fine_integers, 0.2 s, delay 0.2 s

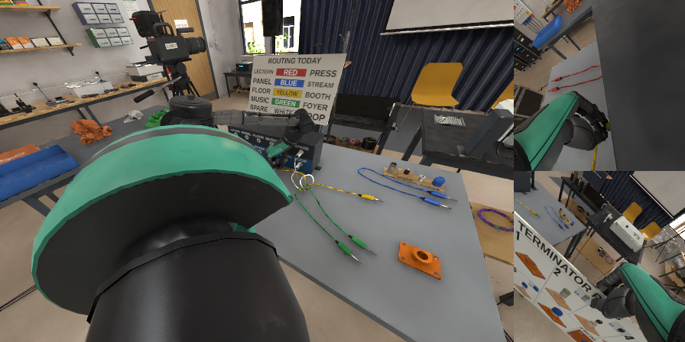R 580 -331 373, -6 0 -100, 71 70 -4, 0, tips 15 40 125, 21 53 126, 5 51 123, -13 48 122, -27 49 108. L 323 585 46, 10 -4 -99, 78 -62 11, 1, tips 14 -36 125, 24 -54 126, 6 -50 126, -10 -40 66, -21 -39 59. Base. Head 69 37. Camera 70 79 481, 23 74 -63, 93 -36 -9
58024,-33147,37285,-11925,-28443,342,0,1526,4025,12470,2066,5285,12620,484,5115,12310,-1269,4812,12232,-2716,4941,10833,32331,58489,4635,27516,13275,1157,109,1358,-3618,12488,2403,-5423,12630,649,-5031,12622,-976,-4046,6640,-2136,-3868,5927,0,0,0,12037,6517

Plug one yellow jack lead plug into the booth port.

58186,-32982,37334,-11923,-28438,356,2,1516,7311,10768,1857,2976,11472,499,4301,11829,-1170,4385,12015,-2726,4944,10832,33685,59263,4602,27517,13238,1330,0,1684,-6161,11595,2095,-4038,12158,547,-4164,12016,-973,-4051,6164,-2039,-4008,5562,-3,-3,0,12026,6512
